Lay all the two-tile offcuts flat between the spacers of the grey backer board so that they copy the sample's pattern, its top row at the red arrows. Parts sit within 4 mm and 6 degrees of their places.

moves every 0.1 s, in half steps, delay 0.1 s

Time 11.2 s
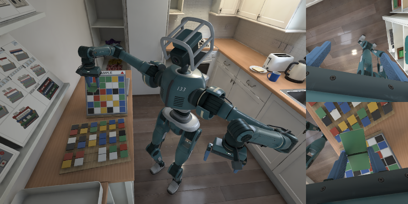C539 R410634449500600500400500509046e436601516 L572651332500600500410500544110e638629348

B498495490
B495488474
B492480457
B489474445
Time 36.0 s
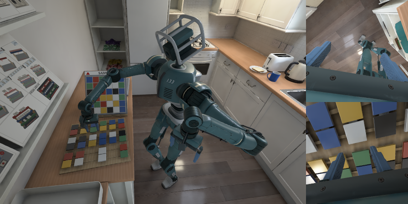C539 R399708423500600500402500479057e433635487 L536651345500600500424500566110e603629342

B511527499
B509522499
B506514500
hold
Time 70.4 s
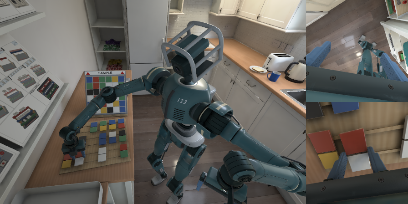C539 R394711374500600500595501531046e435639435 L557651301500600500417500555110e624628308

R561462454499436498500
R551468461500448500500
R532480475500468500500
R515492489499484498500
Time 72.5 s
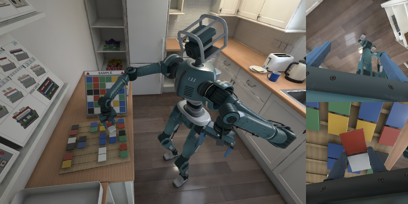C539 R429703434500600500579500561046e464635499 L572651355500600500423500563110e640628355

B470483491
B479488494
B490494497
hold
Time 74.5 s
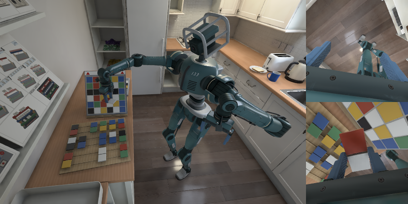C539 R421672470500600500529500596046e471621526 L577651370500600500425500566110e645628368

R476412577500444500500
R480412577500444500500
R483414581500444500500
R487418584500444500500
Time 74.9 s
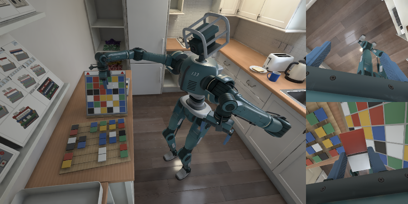C539 R417653487500600499487501599046e472613535 L577651370500600500425500566110e645628368

R489422592500444500500
R490428595500444500500
R493436603500446500500
R497444610502448499500
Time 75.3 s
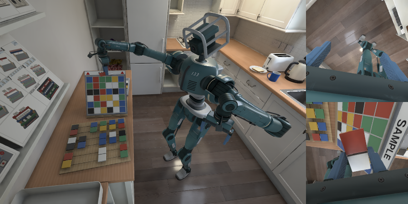C539 R414637507500600499448500586046e474606545 L577651370500600500425500566110e645628368

R499460618502450499500
R499476622500452500500
R500494626499454498500
R502512627500456500500
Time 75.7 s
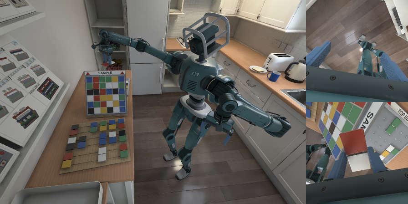C539 R414629533500600500421500561046e477604557 L577651370500600500425500566110e645628368

R506540618500460500500
R508564606500462500500
R509588589500464500500
R511604574502468499500
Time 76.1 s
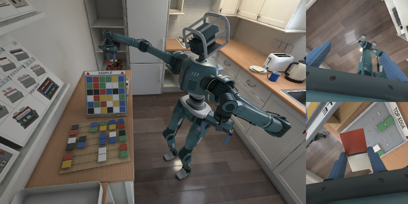C539 R415640557500600500406500535046e483609572 L577651370500600500425500566110e645628368

R512614563500472500500
R511618555500476500500
R511620547500478500500
R511622543500480500500
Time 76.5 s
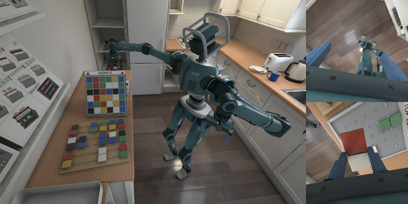C539 R417665570500600500401500516046e489620584 L577651370500600500425500566110e645628368

R513624540500482500500e519524519
R514622538500482500500e513522515
R513612534498486501500e506520506
R509598529498488501500
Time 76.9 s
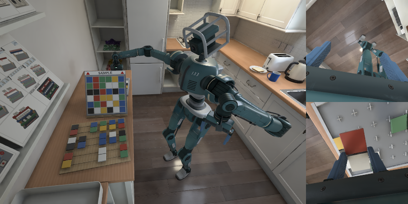C539 R420692579501600500400501502046e493625588 L577651370500600500425500566110e645628368

R507578521500490500500
R507562515500492500500
R504540511501496502500
R502524508501498502500
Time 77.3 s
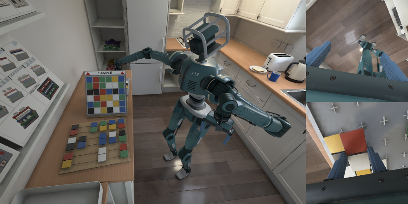C539 R421708583500600500400500495046e492630587 L577651370500600500425500566110e645628368

R501512504500498500500
hold
hold
hold
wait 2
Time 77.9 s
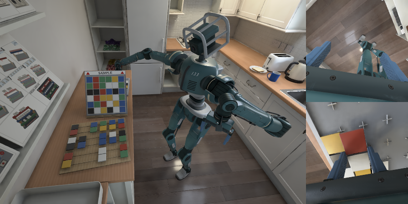C539 R421711584500600500400500494046e492631587 L577651370500600500425500566110e645628368

R501500497
hold
hold
hold
R499512503
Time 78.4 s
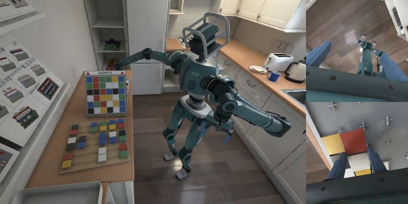C539 R421711583500600500400500494046e492631587 L577651370500600500425500566110e645628368

R499524504
R499524503
R501516502
hold
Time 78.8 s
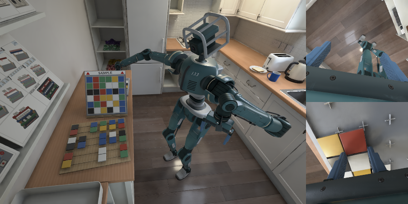C539 R421715584500600500400500494046e491632585 L577651370500600500425500566110e645628368

R499502498500500500511
hold
hold
hold
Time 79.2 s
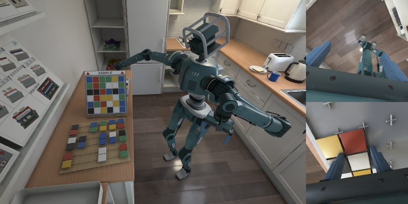C539 R421716584500600500400500494057e490633585 L577651370500600500425500566110e645628368

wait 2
R501488502
R504476501
R520470496
R542470493
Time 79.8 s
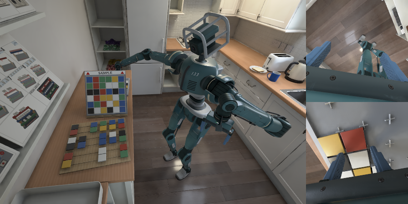C539 R421713584500600500400500494057e491632586 L577651370500600500425500566110e645628368

R566464490501502502500
R586456486
R598448480
R607444473499502498500
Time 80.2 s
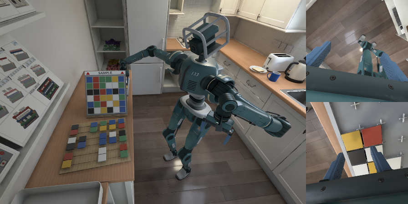C539 R435706582499600500400499495057e504627598 L577651370500600500425500566110e645628368

R609448461e589494543
R606458450499502498500e577498530
R594476426499504498500e547500517
R576492403499504498500e510500505
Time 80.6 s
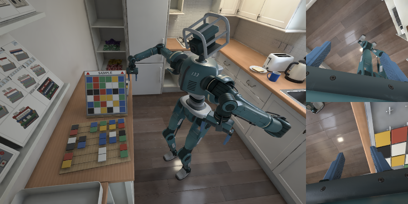C539 R458695574499600500400499496057e523626607 L577651370500600500425500566110e644629368

R554504385499504498500e470502491
R536506373e438502476
R524504371499498498500e416504466
R520500370497496499500
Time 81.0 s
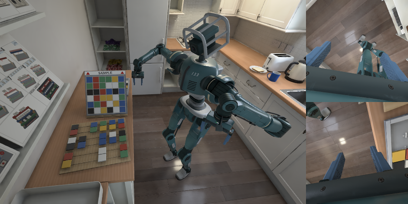C539 R470694550499600501400499499057e519626606 L577651370500600500425500566110e644628368

R518498371497492499500
R516494369497490499500
R513492368498488501500e397500413
R507490370498488501500
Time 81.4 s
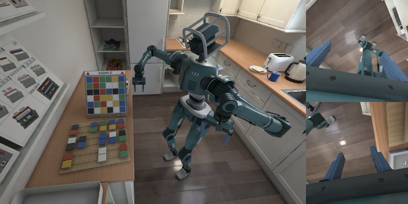C539 R475693523500600500400500493057e498627593 L577651370500600500425500566110e645628368

R498490373500486500500
R490496373499486498500
R469504375497490499500
R453512383497492499500
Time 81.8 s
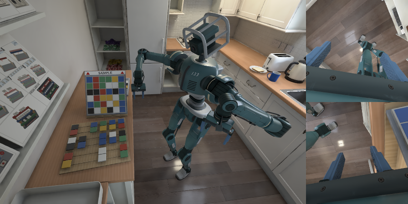C539 R474692495500600501401500484057e479627569 L577651370500600500425500566110e645628368

R440520389e467508387
R435530393498496501500e477512386
R432538396
R433544400
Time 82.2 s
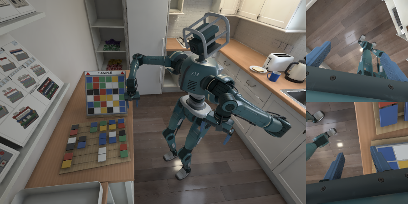C539 R463695471501600501402501480057e471630544 L577651370500600500425500566110e645628368

R439542412
R445542431
R451542459499498503500
R459540483
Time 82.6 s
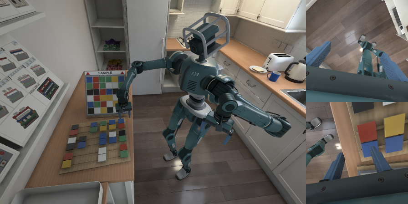C539 R450704451501600500402501479057e472635521 L577651369500600500425500566110e645628368

R470530503
R481518512
R491508511
hold
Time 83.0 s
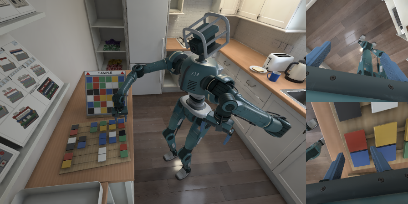C539 R444710450500600500402500478057e474639516 L577651370500600500425500566110e645628368

hold
hold
R499516503
R497532503500502500500
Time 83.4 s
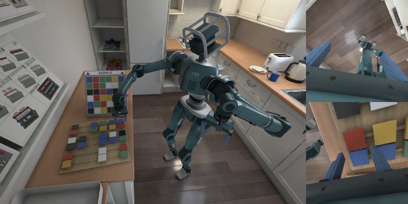C539 R443711450500600500402499478057e474639517 L577651370500600500425500566110e645628368

R499530503
R498516501
hold
hold
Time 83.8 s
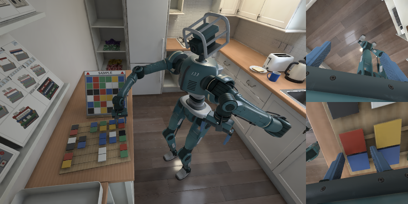C539 R443716451500600500402500479057e475642516 L577651370500600500425500566110e645628368

R500500500500500500481
hold
hold
hold
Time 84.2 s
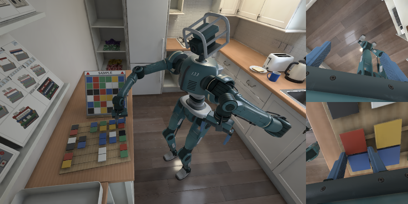C539 R443716451500600500402500479046e475642516 L577651370500600500425500566110e645628368

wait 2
R500488500
R498474501500502500500
R488460502500510500500
R478450505500520500500
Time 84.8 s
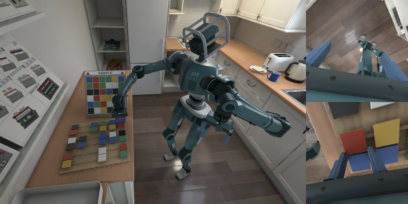C539 R443714451500600500402500480046e474641516 L577651370500600500425500566110e645628368

R465434509500532500500
R459418517502540499500
R456402528502546499500
R458392538500548500500
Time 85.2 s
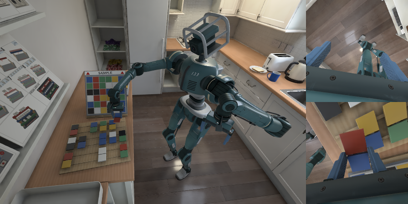C539 R436700453500600500400500501046e473634517 L577651370500600500425500566110e645628368

R461390550500550500500
R466392559500550500500
R473396567502550499500
R478400576502550499500
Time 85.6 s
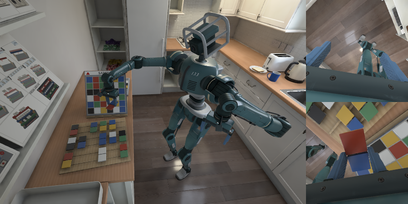C539 R428676463500600500407500538046e471623525 L577651370500600500425500566110e645628368

R482404583500548500500
R486408588500548500500
R490412593502548499500
R493418597502548499500
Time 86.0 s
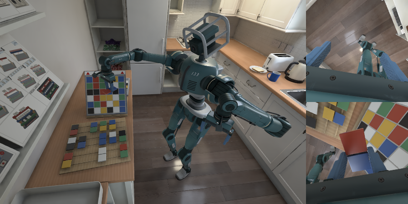C539 R424655481500600499428500569046e472614538 L577651370500600500425500566110e645628368

R493422599502548499500
R493426603502550499500e523466560
R494434609502552499500
R496444613502552499500e527472559
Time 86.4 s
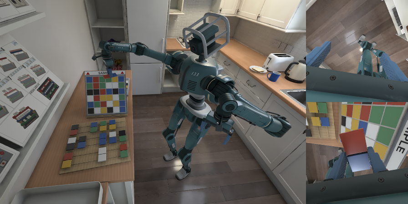C539 R423639502500600500458500591046e475607551 L577651370500600500425500566110e645628368

R497460616503554501500e528480562
R497474618501556502500
R497492618500556500500
R498508620502556499500
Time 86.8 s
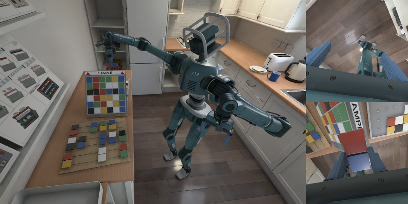C539 R422629527500600500497500600046e480603565 L577651369500600500425500566110e645628368

R497530616502556499500
R497548610502554499500
R498566601503552501500
R500578592501550502500
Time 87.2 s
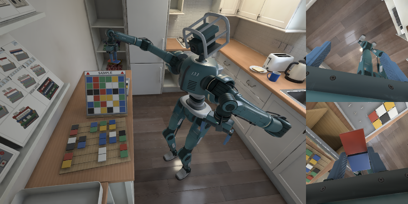C539 R421635552500600500538500592046e486608577 L577651370500600500425500566110e645628368

R502582579500544500500
R501574565500538500500
R499560551503530501500
R500548540503522501500
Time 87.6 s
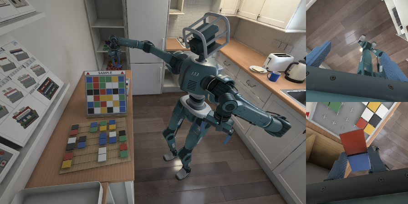C539 R421652570500600500567500574046e491616586 L577651370500600500425500566110e645628368

R500534527500516500500
R501522516500510500500
hold
R501502502
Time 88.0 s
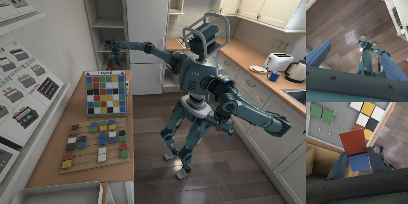C539 R421661576500600500576500565046e493619588 L577651370500600500425500566110e645628368

R500498500500500500500
hold
B501500501
B508496504
B520488511
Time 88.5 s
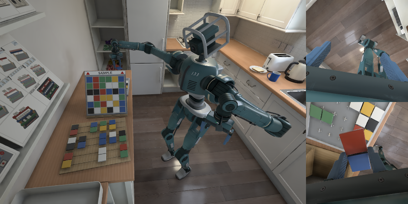C539 R420661576500600500576500565046e493619588 L577651369500600500424500565110e645628368

B533480520
B543475526
B547472528
R499500498 B546473527
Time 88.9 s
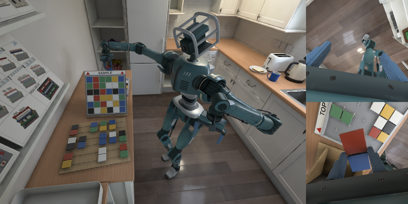C539 R398661566500600500572500569046e474619584 L567651369500600500421500561110e636628371

B541476524
B531482519
B518489511
hold
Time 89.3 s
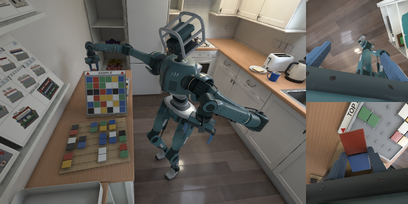C539 R374661553501600500567499574046e446619575 L555651368500600500417500555110e624628375

hold
hold
hold
hold
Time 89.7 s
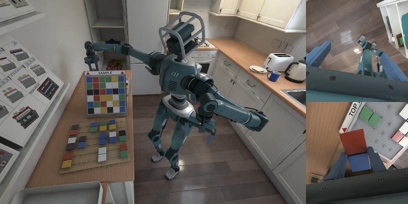C539 R374661553500600500567500574046e445619575 L556651368500600500417500555110e623628375

hold
hold
R501510502500504500500
R499524504500510500500
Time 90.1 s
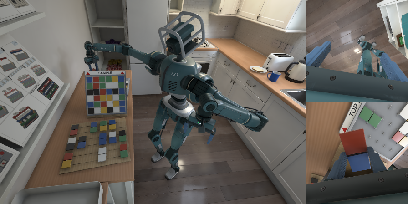C539 R374661553500600500567500574046e445619574 L556651368500600500417500555110e623628375

R498542507500518500500
R499554509500524500500
R497570511501532502500
R497580511501536502500
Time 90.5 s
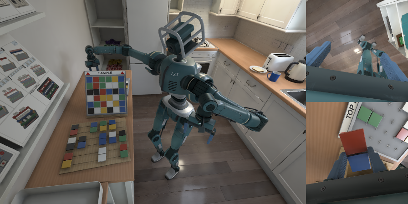C539 R373671554500600500578499563046e445621575 L556651368500600500417500555110e623628375

R499586509500538500500
R498586507498538501500
R497586505501538502500
R497582505501538502500
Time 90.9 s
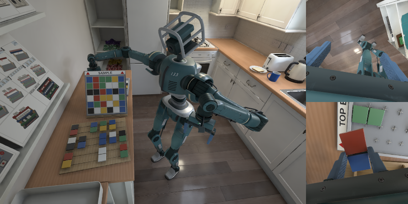C539 R373690556500600500592500538046e445625575 L556651368500600500417500555110e623628375

R499576503500534500500
R500566500500530500500
R499554498501524502500
R499542498501520502500
